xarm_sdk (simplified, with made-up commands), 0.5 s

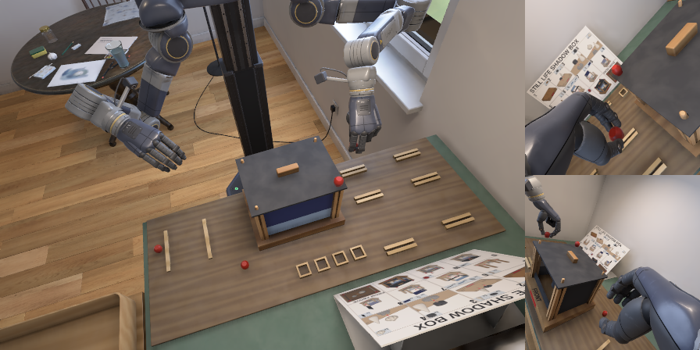R 409 -276 1157, 14 39 -91, 77 53 35, 32, tips 15 23 124, 21 70 126, 4 70 125, -13 71 122, -28 72 109. L 473 197 1070, 0 0 -100, -96 26 0, 16, tips 15 -30 124, 24 -60 125, 6 -62 126, -10 -42 56, -22 -41 51. Base. Camera 953 -127 1708, -59 7 -80, 27 95 -12
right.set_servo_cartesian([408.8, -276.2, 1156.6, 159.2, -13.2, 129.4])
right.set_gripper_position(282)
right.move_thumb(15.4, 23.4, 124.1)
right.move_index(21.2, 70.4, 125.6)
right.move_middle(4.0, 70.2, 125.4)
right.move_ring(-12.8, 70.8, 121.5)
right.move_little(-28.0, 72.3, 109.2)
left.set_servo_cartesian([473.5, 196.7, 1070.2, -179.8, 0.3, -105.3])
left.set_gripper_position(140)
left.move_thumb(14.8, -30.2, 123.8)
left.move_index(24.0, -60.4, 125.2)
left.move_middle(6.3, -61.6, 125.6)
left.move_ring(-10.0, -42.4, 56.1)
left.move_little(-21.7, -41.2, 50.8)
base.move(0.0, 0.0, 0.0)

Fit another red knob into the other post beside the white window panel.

right.set_servo_cartesian([408.8, -276.6, 1156.8, 159.2, -13.2, 129.4])
right.set_gripper_position(279)
right.move_thumb(15.5, 22.8, 124.2)
right.move_middle(4.0, 69.4, 125.4)
right.move_ring(-12.8, 70.9, 121.5)
right.move_little(-27.9, 71.8, 109.2)
left.set_servo_cartesian([422.3, 113.6, 1112.9, -180.1, 0.1, -105.4])
left.set_gripper_position(13)
left.move_thumb(16.3, -44.9, 119.9)
left.move_index(22.6, -53.5, 123.0)
left.move_middle(5.6, -53.5, 122.1)
left.move_ring(-10.6, -41.9, 56.7)
left.move_little(-21.0, -40.8, 51.6)
base.move(-0.2, -0.2, 0.0)
